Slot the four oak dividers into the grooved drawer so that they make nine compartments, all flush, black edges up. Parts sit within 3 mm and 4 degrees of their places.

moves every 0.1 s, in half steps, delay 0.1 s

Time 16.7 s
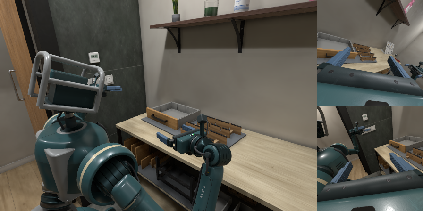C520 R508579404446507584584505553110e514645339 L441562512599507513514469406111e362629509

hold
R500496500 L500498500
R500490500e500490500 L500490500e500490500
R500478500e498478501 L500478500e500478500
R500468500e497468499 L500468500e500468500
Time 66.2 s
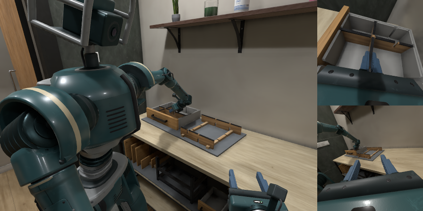C520 R557590353522499598598500478061e471603301 L517630581449561561576499565008e504547509

hold
hold
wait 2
L500502500500500500521
hold
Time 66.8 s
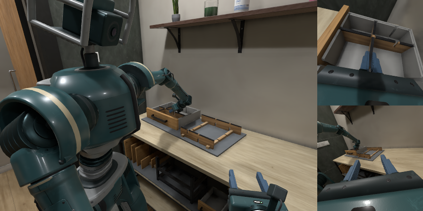C520 R557590352522499598598500478061e471603301 L517630581449561561576499565010e504547509

L500502500
hold
hold
hold
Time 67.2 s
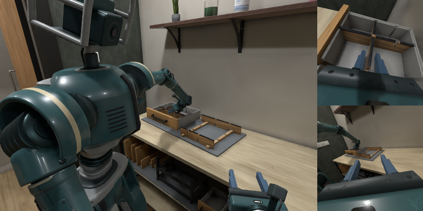C520 R557590353522499598598500478061e471603301 L517631581449561561576499565029e504547509

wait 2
L500470500
L502442492
L510432463
L523444431
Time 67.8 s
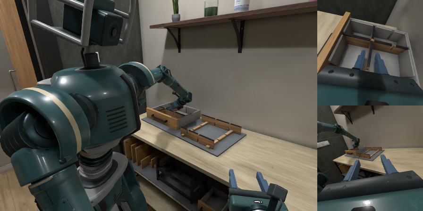C520 R557590353522499598598500478061e471603301 L519620575449561561576499565029e497541512

Re501500502 L532464409e464486511
L533484396
L534496390
L533500389
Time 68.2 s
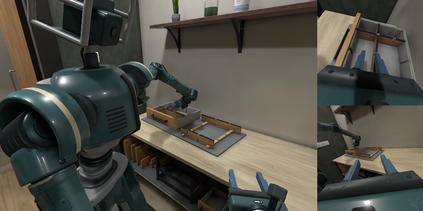C520 R557590353522499598598500478061e471603302 L526616554449561561576499565029e493539514

L535500388
L534500390
L535502388
L533502389
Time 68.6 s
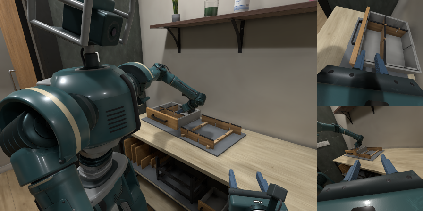C520 R557590353522499598598500478061e471603302 L533616534449561561576499565029e499541512

L533500389
L534500390
L534502393499500498500
L534506393
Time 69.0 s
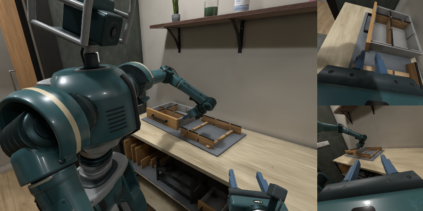C520 R557590353522499598598500478061e471603302 L541616508449561561576499565029e510545507

L530516402
L526528417e559522455
L516532447e542514466
L507530474
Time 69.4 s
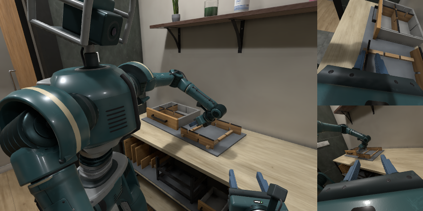C520 R557590352522499598598500478061e471603302 L546621494449561561576499565029e522549499

L502520492
L502510499
L500504500
hold
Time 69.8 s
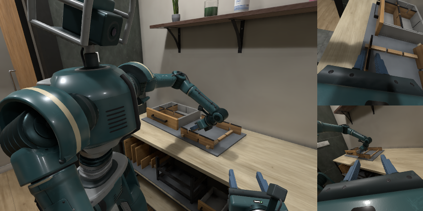C520 R557590353522499598598500478061e471603302 L546624493449561560576499565029e523550497

hold
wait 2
L500514500
L500528500498500501500
L499538498
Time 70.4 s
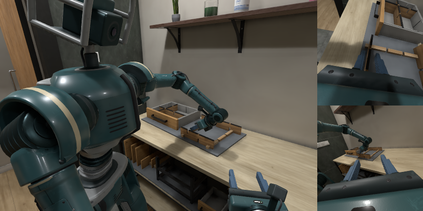C520 R557590353522499598598500478061e471603302 L546627493449562560576500565029e524551496

L500538500
L500528500
L500516500
hold
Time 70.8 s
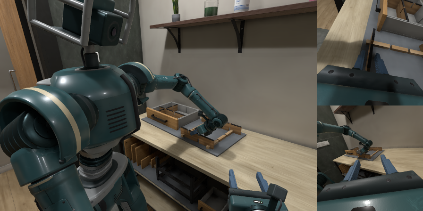C520 R557590353522499598598500478061e471603302 L546633492449562560576500565029e525554495

L500502500
L500500500500500500472
hold
L500500500
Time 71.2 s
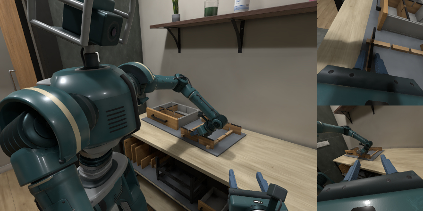C520 R557590353522499598598500478061e471603302 L546633492449562560576500565014e525554494

hold
hold
hold
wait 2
L500472500
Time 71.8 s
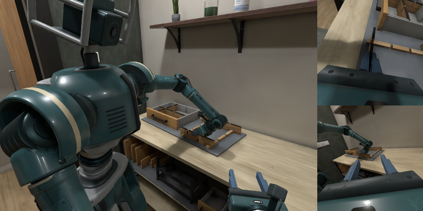C520 R557590353522499598598500478061e471603302 L546633492449562560576500565008e525554494

L500440500
L501412502
L501402509500502500500
L502412537500514500500e465456534
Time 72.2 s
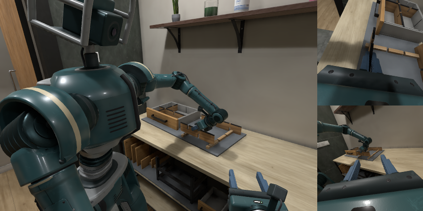C520 R557590353522499598598500478061e471603302 L546620493449562560576500565008e520548500

L502434567501526502500e455456538
L503462583501534502500
L505484589500538500500
L503496591500538500500
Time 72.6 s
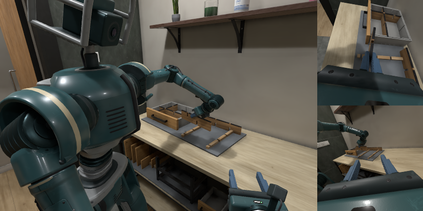C520 R557590353522499598598500478061e471603302 L547607509465562570589500545008e509542508

L502500589500538500500
L500500585502540499500
L500500585502540499500
L499500584500540500500
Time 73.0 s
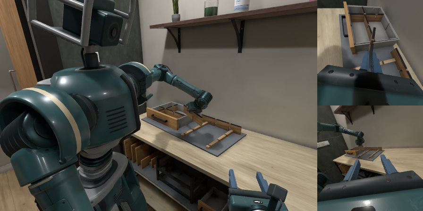C520 R557590353522499598598500478061e471603302 L547607526483562577598500522008e493540514

L498500579500538500500
L493500575499538498500e414488514
L491500575499540498500e413490508
L489500571499540498500e417488503
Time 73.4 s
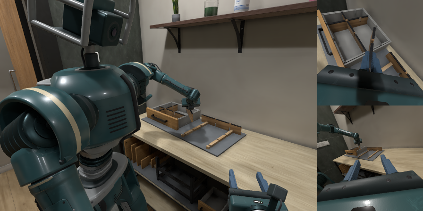C520 R557590353522499598598500478061e471603302 L545607545508562578600499490008e476538516

L487502570500540500500e428484498
L485502566499538498500e430482495
L481500564499538498500e438482492
L480498562499538498500e444482491
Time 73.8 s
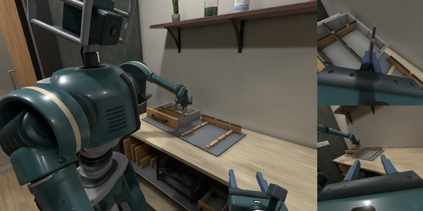C520 R557590353522499598598500478061e471603302 L542608557527562574594499466008e461535515

L478500559500538500500e453478490
L475500558500540500500e463482490
L476500556499538498500
L476502551499534498500
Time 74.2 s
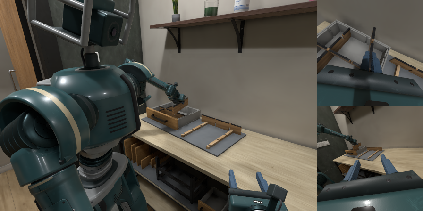C520 R557590353522499598598500478061e471603302 L537607571549562561578499438008e453531513

L477504543500530500500
L483504530500524500500
L490504518500516500500
L496506509
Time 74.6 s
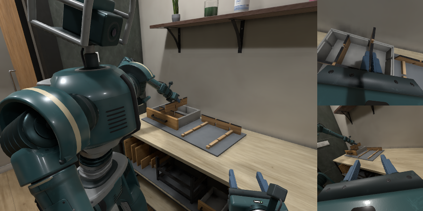C520 R557590353522499598598500478061e471603302 L533608578559562552566499425008e453530513

L499504503
L500502500
hold
hold
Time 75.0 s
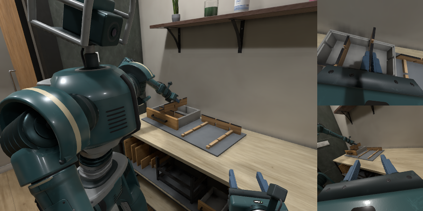C520 R557590353522499598598500478061e471603302 L533609579560562551566500425008e453530513

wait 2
L503504505501502497500
L505508508501504497500
L504512507
L501514502
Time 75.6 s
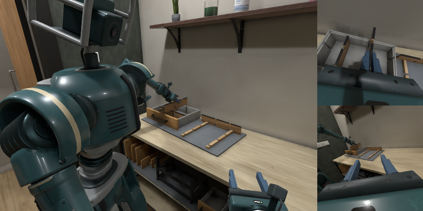C520 R557590353522499598598500478061e471603302 L533610580561561551564499423008e453533513

L497518499
L496520498
L499522498
L499522498
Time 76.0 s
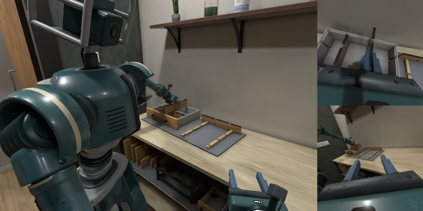C520 R557590353522499598598500478061e471603302 L533615580561561551564499424008e453537513

L499524498
L499528498
L502532499
L502534499
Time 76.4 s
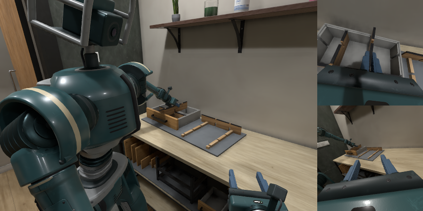C520 R557590353522499598598500478061e471603302 L533620580561561551565499424008e453543513

L502536499
L501534497
L501530497
L501524497
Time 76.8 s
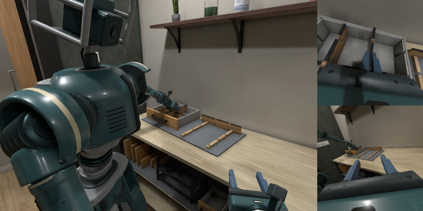C520 R557590353522499598598500478061e471603302 L533627580561561551565499424008e453550513

L502516499
L502510499
hold
hold
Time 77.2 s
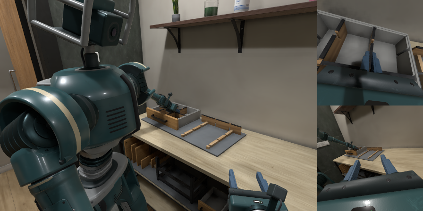C520 R557590352522499598598500478061e471603302 L533630580561561551565499424008e454552513

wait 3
L500504500500502500521
hold
L500502500
hold
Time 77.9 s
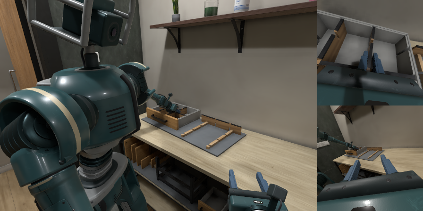C520 R557590353522499598598500478061e471603302 L533631580561561551564499423029e454552512

hold
hold
L498484501
L498456501
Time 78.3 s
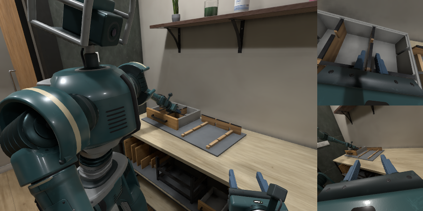C520 R557590353522499598598500478061e471603302 L533629580561561551564499423029e453551513

L500436500
L500430500
L502446499
L500474500
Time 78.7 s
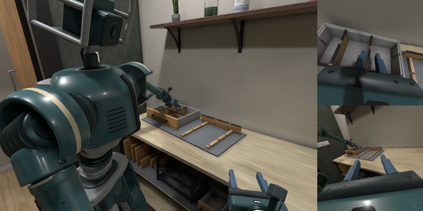C520 R557590353522499598598500478061e471603302 L533616580561561551564500423029e453538513

hold
hold
hold
L500500500
hold
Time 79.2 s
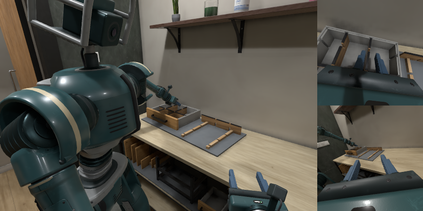C520 R557590353522499598598500478061e471603302 L533615580561561551564500423029e453538513

B502505500
B506513500
B511522500
B514527501
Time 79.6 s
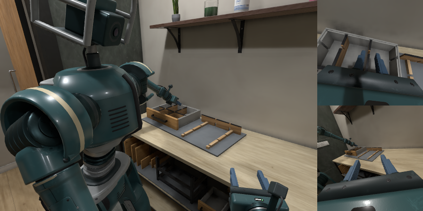C520 R560590356522499598598500478061e475603305 L536615583561560551564500423029e456538517

B515529501
B514527500
B512523500
B508515500
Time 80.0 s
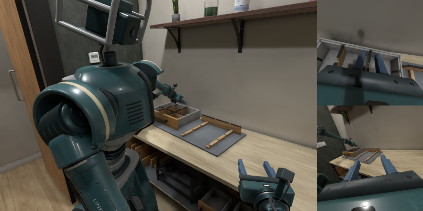C520 R570590366521499598598500479061e484603314 L546616593561561551564499423029e465538526

hold
hold
hold
hold
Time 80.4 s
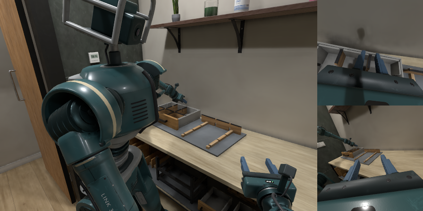C520 R571590366521499598598500479061e485603315 L547615593561561551564500423029e466538527

hold
hold
hold
L514500484500510500500
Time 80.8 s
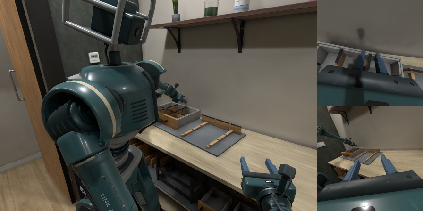C520 R571590366521499598598500479061e485603315 L547615593561561551564500423029e466538527

L529500467500522500500
L541500453500532500500
L547500447500536500500
L549500443500538500500
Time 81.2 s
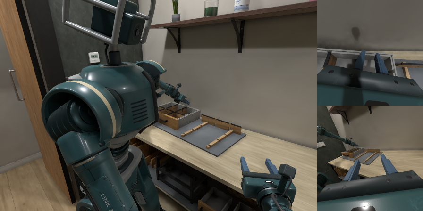C520 R571590367521499598598500479061e485603315 L555615585570561537547500412029e468538527

L550500440502540499500
L550500440501540497500
L550500440499540498500
L550500440500540500500
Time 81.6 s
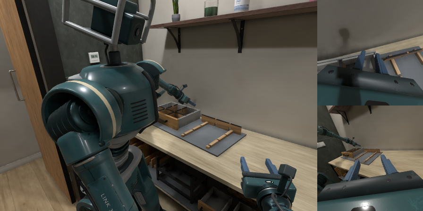C520 R571590367521499598598500479061e485603315 L567615571579560513517500401029e472539528

L548500441500540500500
L547500439499540498500
L547500439499540498500
L547500439500540500500
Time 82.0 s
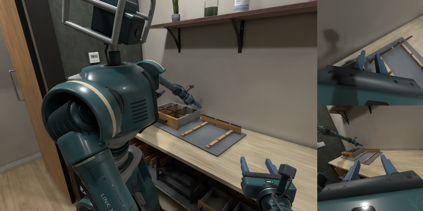C520 R571590367521499598598500479061e485603315 L575616560580559492491500400029e480540530

L547500439500540500500
L545500440500540500500
L543500442499540498500
L545500440499540498500
